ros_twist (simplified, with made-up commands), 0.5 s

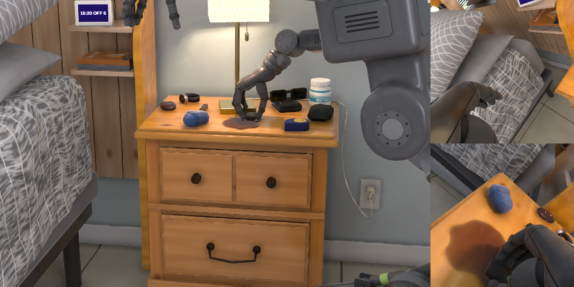R 542 -403 15, 0 0 -100, 89 45 0, 25, tips 16 26 124, 21 67 125, 4 65 126, -12 68 122, -28 63 109. L 599 -58 307, 0 0 -100, -100 0 0, 96, tips 15 12 123, 21 -106 124, 4 -106 125, -13 -107 122, -28 -104 102. Camera -396 1256 549, 51 -80 -31, -84 -53 0

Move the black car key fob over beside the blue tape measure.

right_twist: {linear: {x: -0.038, y: -0.026, z: 0.023}, angular: {x: 0.00, y: 0.00, z: 0.00}}
right_gripper: {position: 0.009}
right_thumb: {thumb_x: 0.000, thumb_y: 0.008, thumb_z: -0.002}
right_index: {index_x: -0.002, index_y: -0.008, index_z: -0.002}
right_middle: {middle_x: 0.000, middle_y: -0.011, middle_z: -0.005}
right_ring: {ring_x: 0.000, ring_y: 0.000, ring_z: 0.000}
right_little: {little_x: 0.000, little_y: -0.002, little_z: 0.000}
left_twist: {linear: {x: 0.000, y: 0.000, z: 0.000}, angular: {x: 0.00, y: 0.00, z: 0.00}}
left_gripper: {position: 0.096}
left_thumb: {thumb_x: 0.000, thumb_y: 0.000, thumb_z: 0.000}
left_index: {index_x: 0.000, index_y: 0.000, index_z: 0.000}
left_middle: {middle_x: 0.000, middle_y: 0.000, middle_z: 0.000}
left_ring: {ring_x: 0.000, ring_y: 0.000, ring_z: 0.000}
left_little: {little_x: 0.000, little_y: 0.000, little_z: 0.000}
